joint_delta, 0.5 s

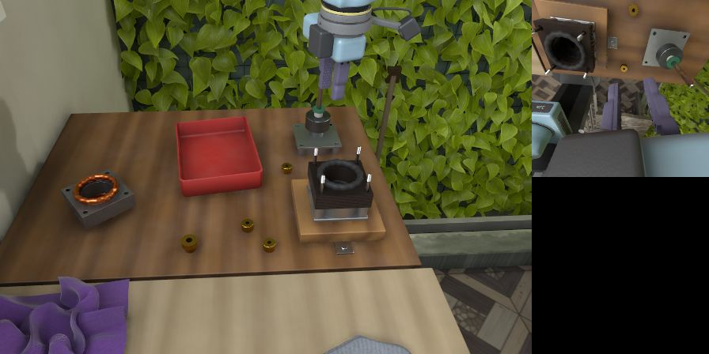R joints 32 34 -12 91 -9 65 -83, 481 -349 161, 1 0 -100, 33 -95 0, 27. Torso joints 460. Camera 618 214 463, -5 -77 -63, -100 6 1

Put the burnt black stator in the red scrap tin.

R361463466665573356778500
